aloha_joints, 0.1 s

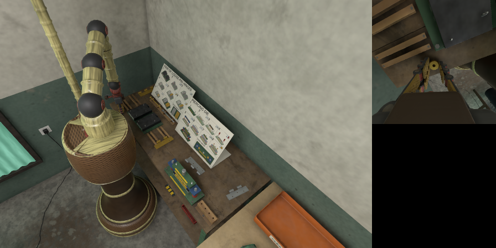R joints -69 60 -1 122 0 -2 76, 194 418 843, 0 0 -100, -13 -99 0, 26. Torso joints 415. Base. Camera 113 -937 2173, 29 58 -76, 91 -41 3
[-1.197, 1.049, -0.021, 2.132, 0.000, -0.029, 1.328, 0.19, 0.415, 0.000, 0.000, 0.000]

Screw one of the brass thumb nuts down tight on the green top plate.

[-1.192, 1.057, -0.039, 2.142, -0.139, -0.029, 1.461, 0.00, 0.415, 0.000, 0.000, 0.000]
